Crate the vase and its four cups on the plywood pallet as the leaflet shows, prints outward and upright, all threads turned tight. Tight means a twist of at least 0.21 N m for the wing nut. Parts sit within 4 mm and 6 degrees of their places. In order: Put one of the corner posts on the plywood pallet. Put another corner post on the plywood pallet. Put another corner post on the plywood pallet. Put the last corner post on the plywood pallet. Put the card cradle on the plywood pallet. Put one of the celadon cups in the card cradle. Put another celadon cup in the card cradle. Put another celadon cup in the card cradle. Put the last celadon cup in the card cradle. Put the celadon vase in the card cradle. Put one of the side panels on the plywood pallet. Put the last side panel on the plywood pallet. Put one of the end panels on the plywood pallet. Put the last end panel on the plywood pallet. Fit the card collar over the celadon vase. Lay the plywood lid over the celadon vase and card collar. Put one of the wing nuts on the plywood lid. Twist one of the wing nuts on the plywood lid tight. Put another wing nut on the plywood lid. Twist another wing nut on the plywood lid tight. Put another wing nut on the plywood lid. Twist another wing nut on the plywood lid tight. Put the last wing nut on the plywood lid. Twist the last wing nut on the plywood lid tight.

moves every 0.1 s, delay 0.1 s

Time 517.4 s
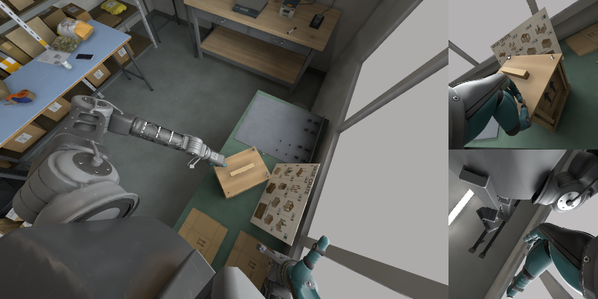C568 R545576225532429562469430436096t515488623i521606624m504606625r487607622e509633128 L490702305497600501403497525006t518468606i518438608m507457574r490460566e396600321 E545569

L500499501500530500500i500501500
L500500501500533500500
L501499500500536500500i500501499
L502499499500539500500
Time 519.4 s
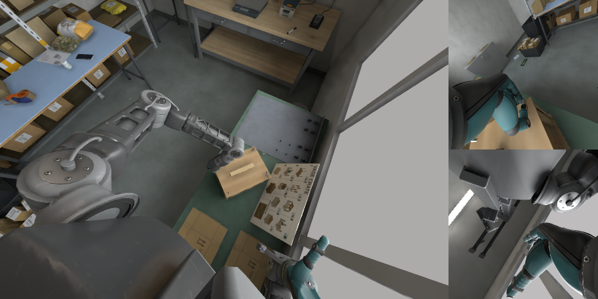C568 R546577225532429562469430436096t515488623i521606624m504606625r487607622e509634128 L490702305504600502582496558005t517467606i518439607m507457574r490460566e436607329 E545569

L501495501500437500500
L501494501499437500500t500500501e456492499
L501493501499437500500e454488498
L501493502499437500500e452485496
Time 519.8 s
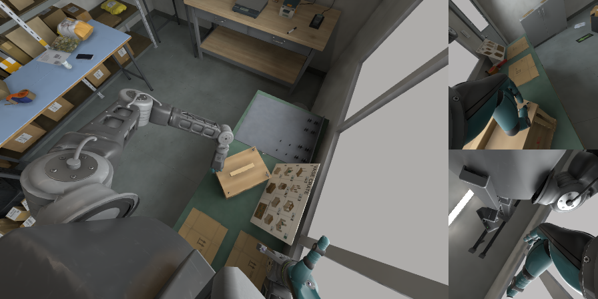C568 R546576225532429562469430436096t515488623i521606624m504606625r487607622e509633128 L490699305500600504507496600005t518467606i518438607m507457574r490460566e420604329 E545569

L500495501499437499500e453484494
L500497501499442499500e458484493
L500498501499450499500
L500499501499457499500
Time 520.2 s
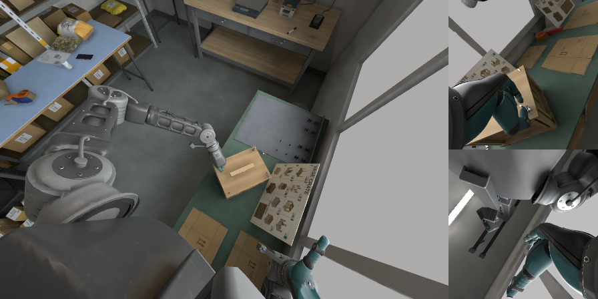C568 R545577225532429562469430436096t515488623i521606624m504606625r487607622e509633128 L490698305497600503438496579005t518467607i518438607m507457574r490460566e406600327 E545569

L500500501500461499500e478494492
L499500500500465499500e479502487
L500499499499468499500e478509482
L499500499499469500500
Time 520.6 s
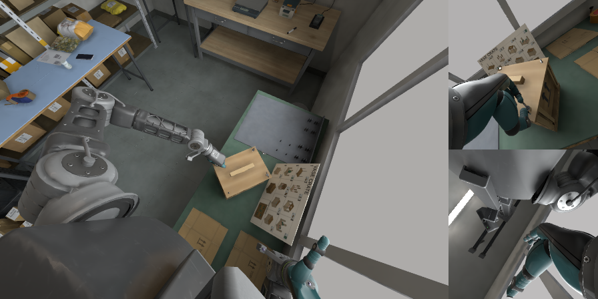C568 R546576225532429562469430436096t515488623i521606624m504606625r487607622e509633128 L490698306497600501405497531005t518467607i518438607m507457574r490460566e395599322 E545569

L500500500500468500500
L500500500500466500500e482520474
L500500500500463500500
L499501500500460500500
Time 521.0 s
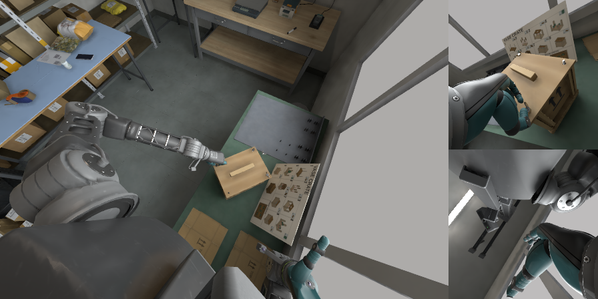C568 R545576225532429562469430436096t515488623i521606624m504606625r487607622e509634128 L490698305497600499401496484005t517467607i518438607m507457574r490460566e388606312 E545569

L500501501501452500500
L499503502500448500500
L499508500500464500500e503532461
L500511501501491500500
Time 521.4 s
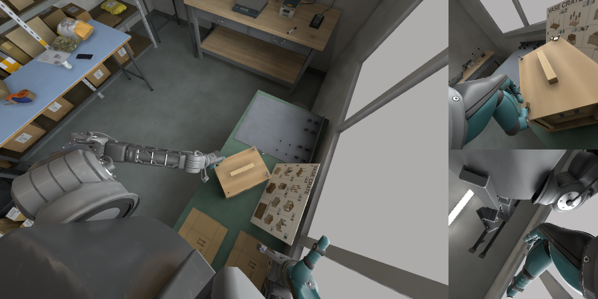C568 R546576225532429562469430436096t515488623i521606624m504606625r487607622e509633128 L489699305499600496429497429005t517467607i518438607m507457574r490460566e386620294 E545569

L501509501502525501500
L502504499501548500500
L500501501501550500500
L500499501500543500500
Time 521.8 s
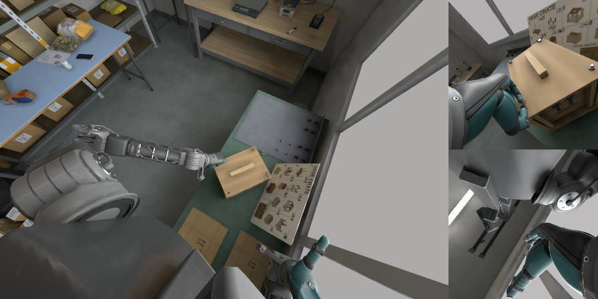C568 R545576226532429562469430436096t515488623i521606624m504606625r487607622e509633128 L490702306497600500404497472005t518468607i518438608m507457574r490460566e387611307 E545569

L500500500500539500500
L500499501499536500500t499500499i500501500
L500499501499532500500
L500500501500530500500
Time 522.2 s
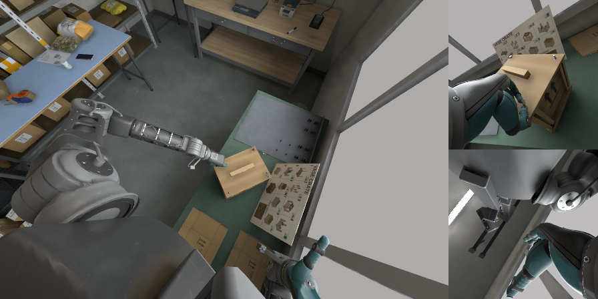C568 R546576225532429562469430436096t515488623i521606624m504606625r487607622e509633128 L490702305497600501401497517006t518468607i518438608m507457574r490460566e393603318 E545569

L500500501500530500500
L501500501500533500500
L501499500500537500500t498501500
L501499499500539500500i500501500
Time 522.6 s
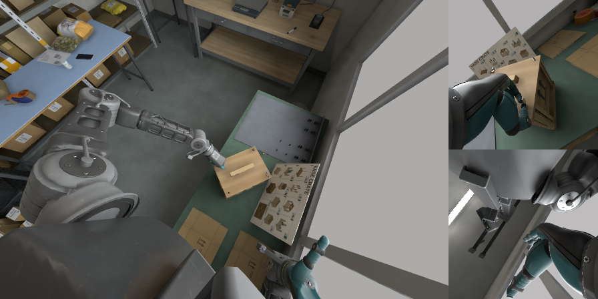C568 R545576225532429562469430436096t515488623i521606624m504606625r487607622e509633128 L490702306498600503422496563005t518468606i518438608m507457574r490460566e402600325 E545569

L501499498500544500500
L501499498500553500500
L501499498500560500500t499500500
L500500498500563501500e547512507
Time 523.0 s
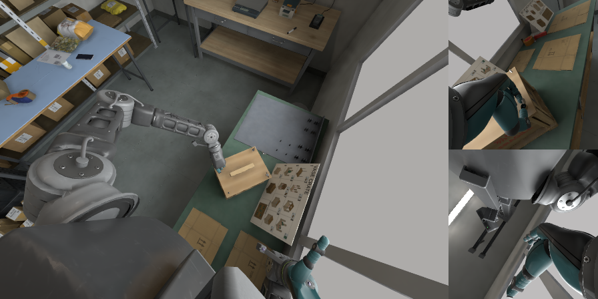C568 R546576225532429562469430436096t515488623i521606624m504606625r487607622e509633128 L490702305501600504482496598006t517469606i518438608m507457574r490460566e414605327 E545569

L499500498500564501500t499499500
L499500498500564501500i500501499
L498500498501564501500t500499500e544503502
L498500499501564501500
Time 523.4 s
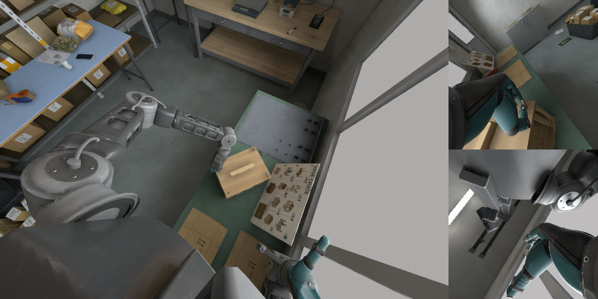C568 R546576225532429562469430436096t515488623i521606624m504606625r487607622e508633128 L490702305504600503566495575006t517469606i518438608m507457574r490460566e432608329 E545569

L499499500501541501500i500501500
L500498500500494501500
L500497500500455501500t500498500
L500495501499439501500e464496501
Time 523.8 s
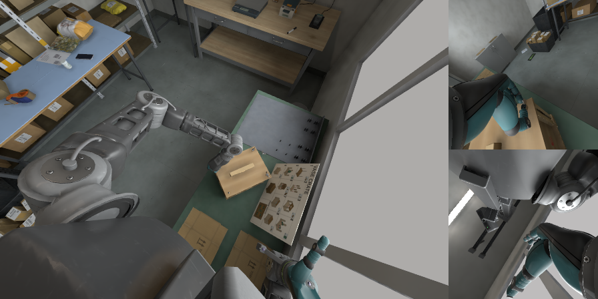C568 R545576226532429562469430436096t515488623i521606624m504606625r487607622e509633128 L490701305503600503570496571005t517468606i518439608m507457574r490460566e433608329 E545569

L501494501499437500500t501500500i500499500e458492500
L502493502499437499500t500501500e454489498
L501493501499436499500t500501500e452487496
L500495501499436500500e453484495
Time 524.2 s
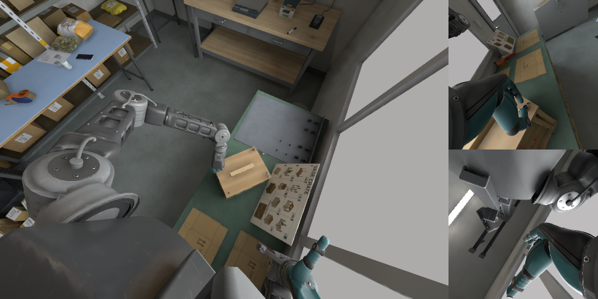C568 R546577225532429562469430436096t515488623i521606624m504606625r487607622e509633128 L490699305500600504501496600005t517468606i518438608m507457574r490460566e420606329 E545569

L500496501499441500500
L501497501499450499500
L501498500499457498500
L500500500499460499500e476495490
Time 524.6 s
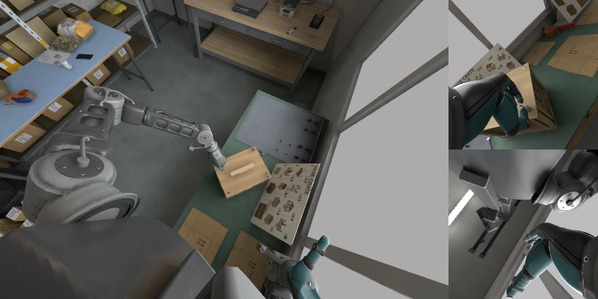C568 R546576225532429562469430436096t515488623i521606624m504606625r487607622e509633128 L490698306497600503430496571006t517468607i518438608m507457574r490460566e404599326 E545569

L499500500499464499500e477503485
L500500499500467499500e477509481
L500499500500468500500e478514477
L500499500500467500500
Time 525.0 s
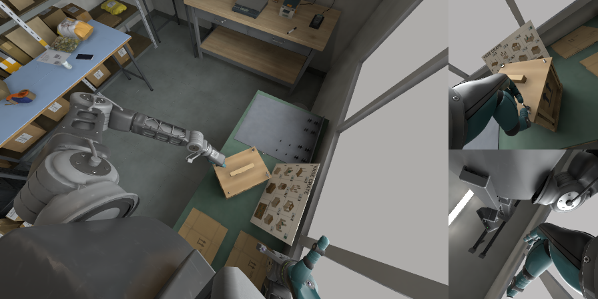C568 R545576225532429562469430436096t515488623i521606624m504606625r487607622e509633128 L490698306497600501403497523006t517468607i518438608m507457574r490460566e392602318 E545569

L499500500500465500500
L500500500500463499500
L500501500500460499500e484532457
L500501501500452500500
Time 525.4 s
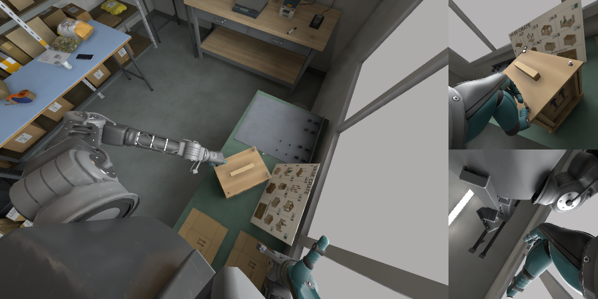C568 R546577225532429562469430436096t515488623i521606624m504606625r487607622e509633128 L490698306497600499402497479006t517468607i518438608m507457574r490460566e387607310 E545569

L499503501500447500500
L499507500500462500500
L499512500501488501500
L501509501501522501500
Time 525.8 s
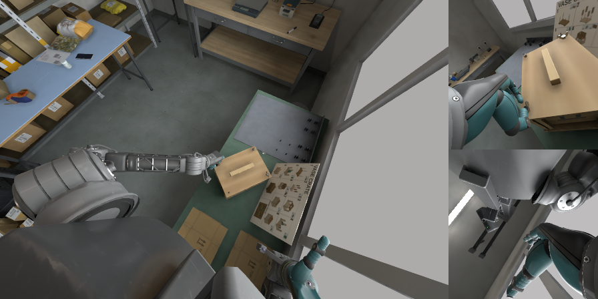C568 R550574227532429562469430436096t515488623i521606624m504606625r487607622e512631131 L494698308498600497429497430006t517468607i518438608m507457574r490460566e390621289 E545569

L503504499501546500500
L501500501501551500500
L500500500500545500500
L500500500499541500500
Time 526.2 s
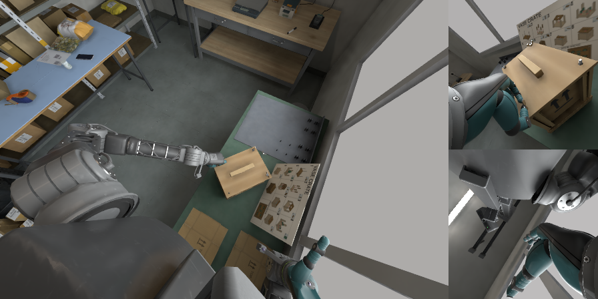C568 R546576225532429562469430436096t515488623i521606624m504606625r487607622e509633128 L490702305497600500401497485006t518468607i518438608m507457574r490460566e388610308 E545569

L500500501499537500500i500501500
L500499501500533499500
L500500501500532500500
L500500501500532500500
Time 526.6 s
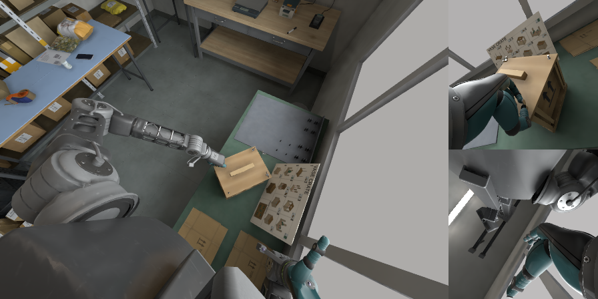C568 R546576225532429562469430436096t515488623i521606624m504606625r487607622e508633128 L490702305497600502404497528006t518468607i518438608m507457574r490460566e393603318 E545569

L501500500500535500500
L501499499500539500500t498500500
L502499499499543500500
L501499498499550500500
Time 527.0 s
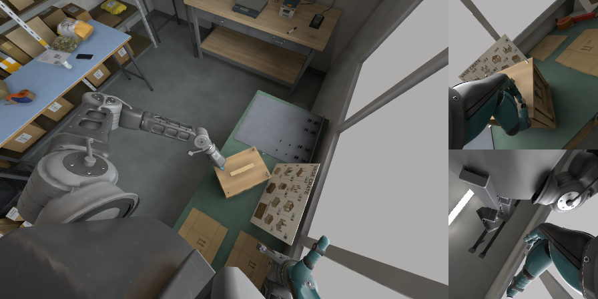C568 R545576225532429562469430436096t515488623i521606624m504606625r487607622e509633129 L490702306498600504436496576006t518468607i518438608m507457574r490460566e403604324 E545569

L501499498500557500500
L500500498500562500500i500501499
L500500498500564501500t499499499e548510507
L499500498500564501500
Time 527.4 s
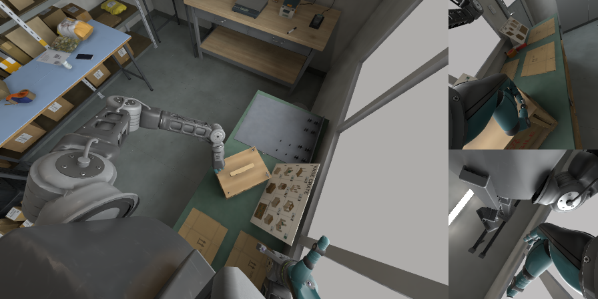C568 R546576225532429562469430436096t515488623i521606624m504606625r487607622e509633128 L490702305502600504502496600006t517468607i518438608m507457574r490460566e414608325 E545569

L499499499501564501500
L498500498501563501500e541500504
L499500499501561501500i500501500
L499499500500543501500t500499500i500501500
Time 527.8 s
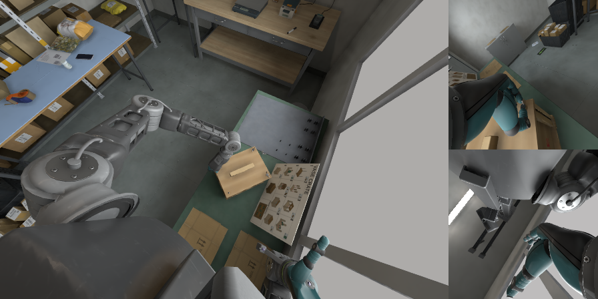C568 R546576226532429562469430436096t515488623i521606624m504606625r487607622e508634129 L490702305504600502585495552006t517468606i518438608m507457574r490460566e435610328 E545569

L499499500500520501500
L499500500t500499500
hold
L500500500500499500500t501499499
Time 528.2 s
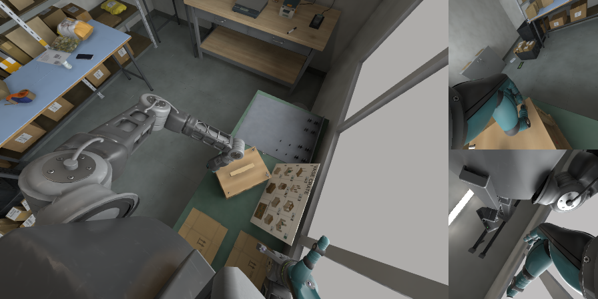C568 R546576225532429562469430436096t515488623i521606624m504606625r487607622e509633128 L490702305504600501593496536005t517468606i518438608m507457574r490460566e438610328 E545569

L500499500500482500500e493498501
L501498500500458500500
L501497501499442500500
L501495501499438500500t500500501i500499500
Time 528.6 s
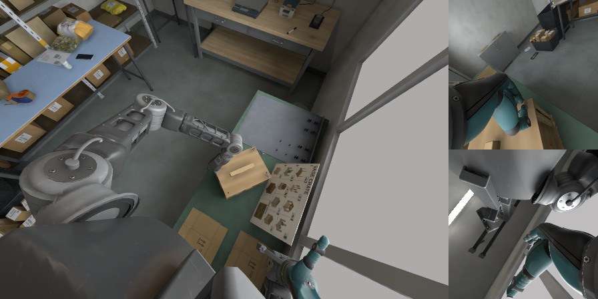C568 R546577225532429562469430436096t515488623i521606624m504606625r487607622e509633128 L490702305503600503573496568004t518467606i518439608m507457574r490460566e435610328 E545569

L501493501499437500500e456491500
L501493501499437499500t500501501e453486499
L501494502499437499500e452484496
L500495501499437499500e453482494
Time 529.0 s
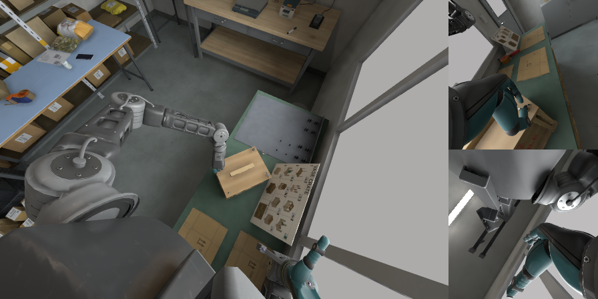C568 R545576225532429562469430436096t515488623i521606624m504606625r487607622e509633128 L490699305499600504482496598006t518468607i518438608m507457574r490460566e413605327 E545569

L500497501499443499500
L500498501499452499500
L500499501499457499500
L500499500500461499500e478496490
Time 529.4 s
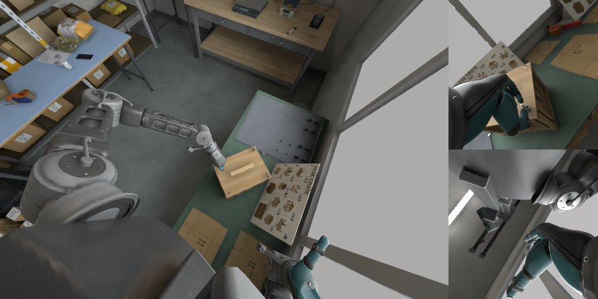C568 R546576225532429562469430436096t515488623i521606624m504606625r487607622e509633128 L490698306497600502421496562006t518468607i518438608m507457574r490460566e400599324 E545569

L499500499500465500500e478505484
L500500499499467500500e478511479
L500500500500467499500
L500500500500465499500
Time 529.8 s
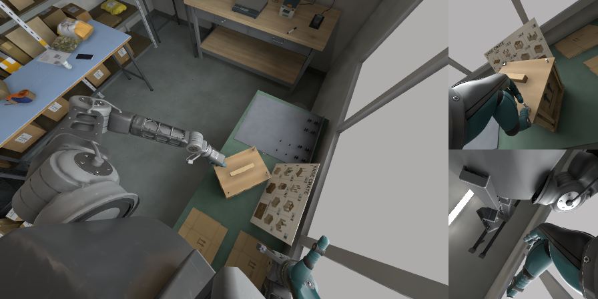C568 R546576225532428562469430436096t515488623i521606624m504606625r487607622e509633128 L490698306497600500402496518006t518468607i518438608m507457574r490460566e391603317 E545569

L500500500500463500500
L500500500500462500500
L500500500500457500500e486537450
L500501501500447500500
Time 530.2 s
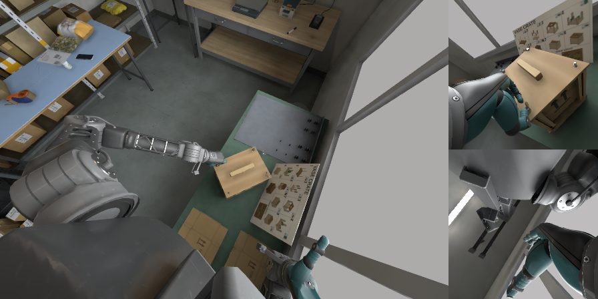C568 R545577226532429562469430436096t515488623i521606624m504606625r487607622e509634128 L490698306497600498407497464006t518468607i518438608m507457574r490460566e385613302 E545569

L498505501500453500500
L499510500501474500500
L500511501501505501500
L502507500501536501500
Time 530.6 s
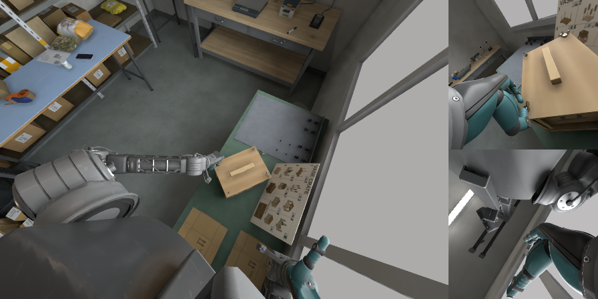C568 R546576225532429562469430436096t515488623i521606624m504606625r487607622e509633129 L490701305498600497427497432006t518468607i518438608m507457574r490460566e385624287 E545569

L501502500501551500500
L500500501501549500500
L500500500500542500500
L500500500499539500500i500501500
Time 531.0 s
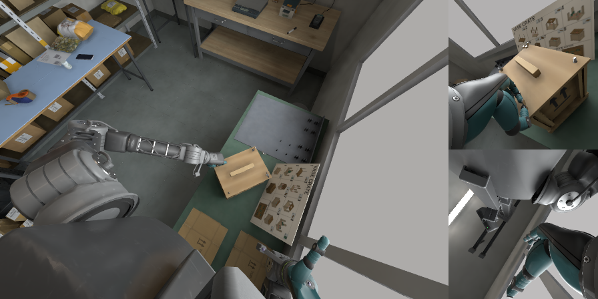C568 R546576225532429562469430436096t515488623i521606624m504606625r487607622e509633128 L490702305497600500401497485006t518468607i518438608m507457574r490460566e387612305 E545569

L500500501499535500500t499499499
L500500501500533500500
L500500501500532500500t498499499
L500499501500533500500
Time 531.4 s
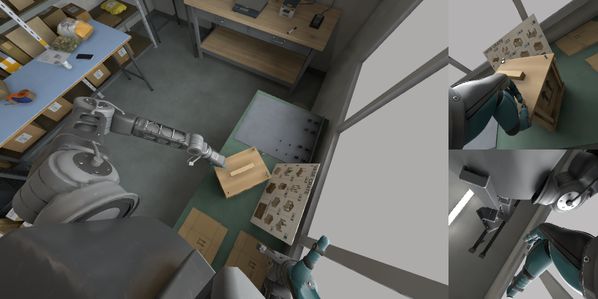C568 R545576225532429562469430436096t515488623i521606624m504606625r487607622e509633128 L490702305497600502406496533006t519468606i518438608m507457574r490460566e395603319 E545569

L501499500500537500500t498500500
L501499499499541500500
L501499499499546500500
L501499499500553500500t498500500
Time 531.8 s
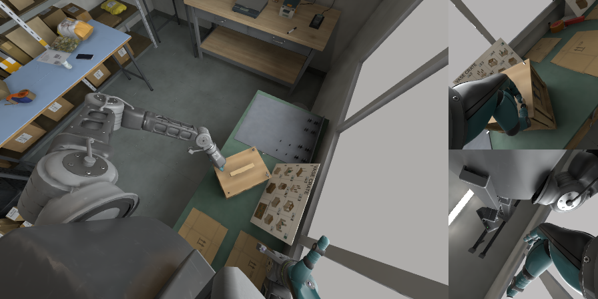C568 R545576225532429562469430436096t515488623i521606624m504606625r487607622e509633128 L490702305498600504442496582005t518467606i518438608m507457574r490460566e405605324 E545569

L501500498500560500500
L500500498500564500500e547512507
L500499498500564500500i500501499
L499499499500564501500
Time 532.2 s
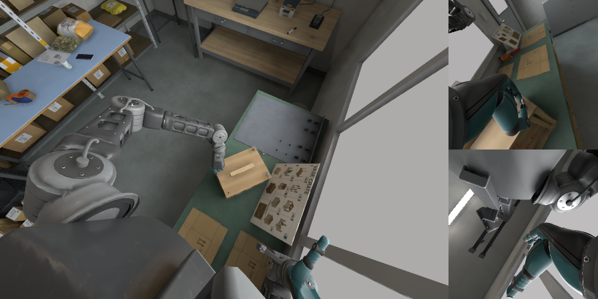C568 R546576225532428562469430435096t515488623i521606624m504606625r487607622e508633128 L490702305503600504524496597005t517468606i518438608m507457574r490460566e421610326 E545569

L499500498501564501500
L499500499501564501500t500500501i500501500e539500503
L499499499500545501500
L500498500500500501500t501500500i500501500
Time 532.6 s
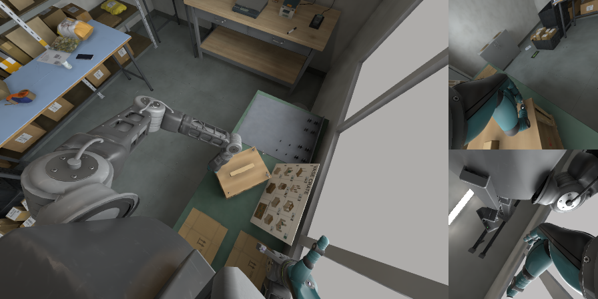C568 R546577225532429562469430436096t515488623i521606624m504606625r487607622e508634128 L490702305504600502587495549006t517468607i518438608m507457574r490460566e436611327 E545569

L500498500500459501500
L500496501499440501500
L501494501499437500500i500499500
L501492501499437499500e454488499
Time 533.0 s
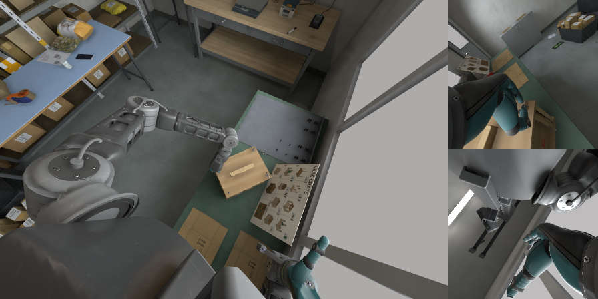C568 R546576225532429562469430436096t515488623i521606624m504606625r487607622e509633128 L490701305502600504545496589005t517468607i518439608m507457574r490460566e428611327 E545569

L501493501499437499500e453484498
L501494502499437499500
L500496501499440499500
L500497501499448499500
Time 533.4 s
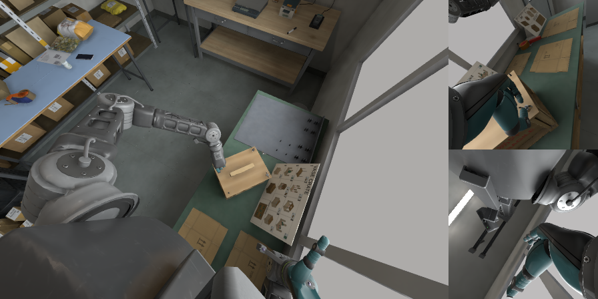C568 R546576225532429562469430436096t515488623i521606624m504606625r487607622e509633128 L490699305498600504459496591006t517468606i518438608m507457574r490460566e409605325 E545569

L500499500499454499500
L501499500499459499500e478492492
L500499499499463499500e478501486
L500499499499465499500e477509480
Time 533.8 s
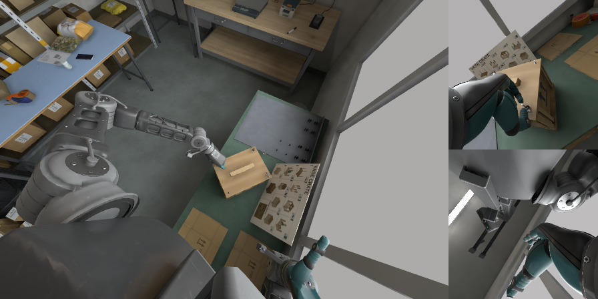C568 R545576225532429562469430436096t515488623i521606624m504606625r487607622e509633128 L490698306497600502410496543006t517468606i518438608m507457574r490460566e395601321 E545569

L499500499500466500500
L500500500500465500500e480517473
L501500501500463500500
L499501500500461500500
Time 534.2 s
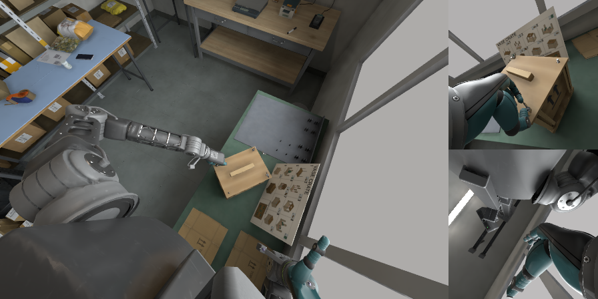C568 R546576225532429562469430436096t515488623i521606624m504606625r487607622e509633128 L490698306496600499400496495006t517468606i518438608m507457574r490460566e387607310 E545569

L500501500500456500500
L500501501500447500500
L498504501500451500500
L498510500501471500500
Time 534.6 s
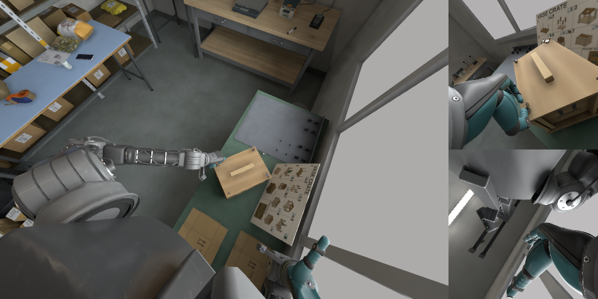C568 R546576225532429562469430436096t515488623i521606624m504606625r487607622e509634128 L490699305498600496425496434006t517468606i518438608m507457574r490460566e384623286 E545569

L500512501502502500500
L503508499501534501500
L502502500501551500500
L500499502500550500500
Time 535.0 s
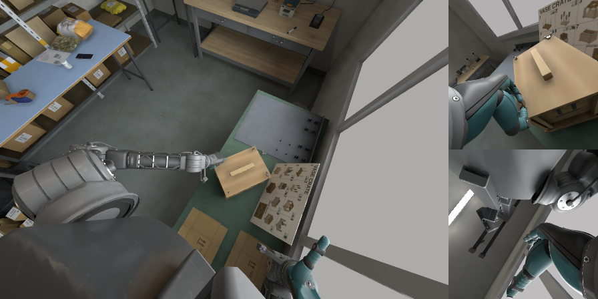C568 R550574227532429562469430436096t515488623i521606624m504606625r487607622e512631131 L495699307497600499408497462006t518468607i518438608m507457574r490460566e390615299 E545569

L500500500500544500500
L500500501500540500500i500501500
L499500501500536500500t499499500
L499499502500533500500
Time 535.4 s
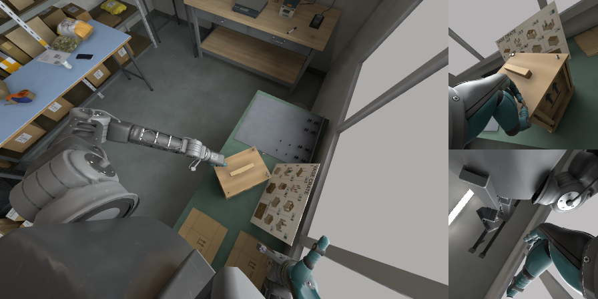C568 R545576225532429562469430436096t515488623i521606624m504606625r487607622e509633128 L490702305497600501402497518006t518468606i518438608m507457574r490460566e392605316 E545569

L500500501500532500500i500501500
L501500501500534500500t498500500
L501499500499539500500
L501499499499543500500
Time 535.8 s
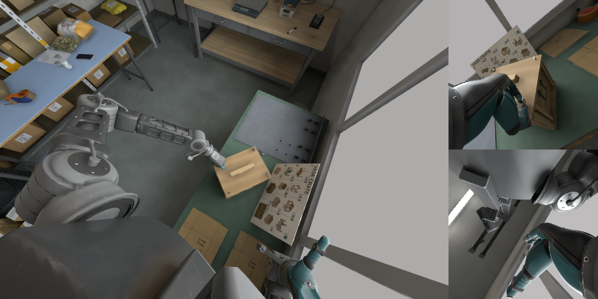C568 R545576225532429562469430436096t515488623i521606624m504606625r487607622e509633128 L490702306498600503421496561005t518467607i518438608m507457574r490460566e399603322 E545569

L501499499500549500500i500501499
L501500498500556500500
L501500498500561501500i500502499
L500499498500564501500
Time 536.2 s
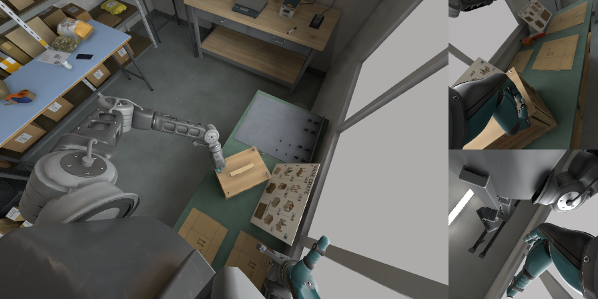C568 R546576225532429562469430436096t515488623i521606624m504606625r487607622e509633128 L490702305501600504484496599005t517468607i518438608m507457574r490460566e413609324 E545569

L500499498500564501500t499500499
L499500498500564501500e545505505
L499500499500563501500e543499506
L498499499501562500500
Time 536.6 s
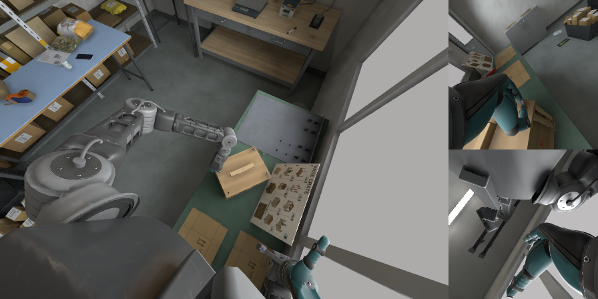C568 R546576225532429562469430436096t515488623i521606624m504606625r487607622e508634129 L490702305504600503567496574005t517468606i518439608m507457574r490460566e430612326 E545569

L498499500501550501500
L499499500500528501500e516497502
L500500500500509501500
Lt500499500
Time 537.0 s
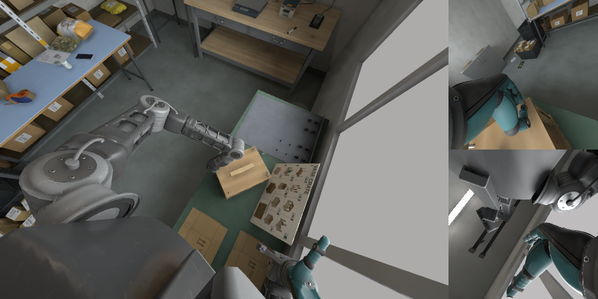C568 R546576226532429562469430436096t515488623i521606624m504606625r487607622e509633129 L490702305504600501593496536005t517468606i518439608m507457574r490460566e437610327 E545569

hold
L500499500500488500500
L501499500500465500500t501500500i500500499
L501497500499446500500
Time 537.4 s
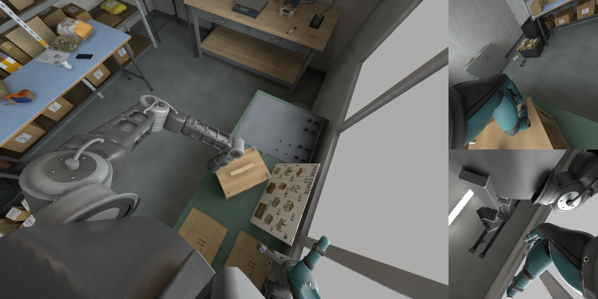C568 R546576225532429562469430436096t515488623i521606624m504606625r487607622e509633128 L490702305504600502584496555005t517468606i518439607m507457574r490460566e435611327 E545569

L501495501499439500500i500499500
L501494501499437500500e458492499
L501493501499437500500e455488498
L501493502499437499500i500500501e452485496
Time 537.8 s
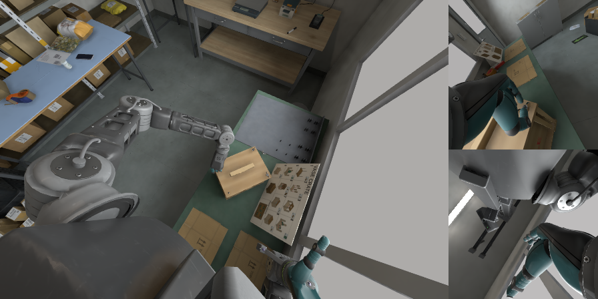C568 R546576225532429562469430436096t515488623i521606624m504606625r487607622e509633128 L490700305501600504522496597005t518468606i518438607m507457574r490460566e423610326 E545569

L500495502499437499500e452483494
L500497501499440499500e458482494
L500498501499448499500
L500499501500455499500
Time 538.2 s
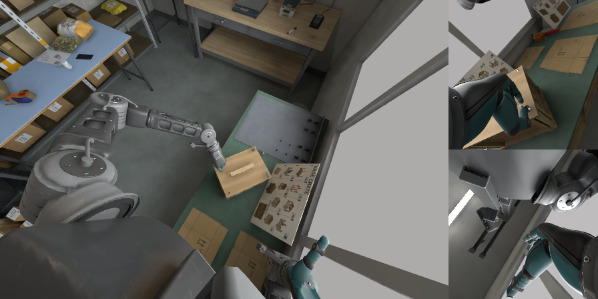C568 R546577225532429562469430436096t515488623i521606624m504606625r487607622e509634128 L490699306497600503434496575005t518468606i518438608m507457574r490460566e402602324 E545569

L500499500500459499500e477494490
L500499499499463499500e477503484
L500499499499465499500e477510479
L500500500500466500500
